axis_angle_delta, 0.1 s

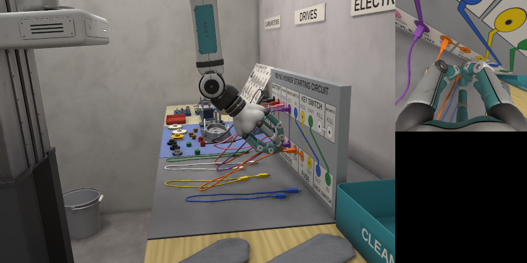R 639 -30 121, 69 -9 -72, -35 -91 -21, 5, tips 0 -9 141, 8 -3 141, 6 7 141, -3 13 143, -11 -8 143. Base. Camera 375 -941 416, 4 97 -25, 100 -6 -6

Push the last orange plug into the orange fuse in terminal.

position: 2.5 -0.5 -2.2; rotation: 0.00 -0.18 0.98 4.0; thumb: 0.0 1.3 -0.9; index: -1.9 0.7 -1.6; middle: -1.3 -1.7 -1.6; ring: 1.1 -2.4 -2.0; little: 2.4 1.3 -2.0
base: 0.0 0.0 0.0
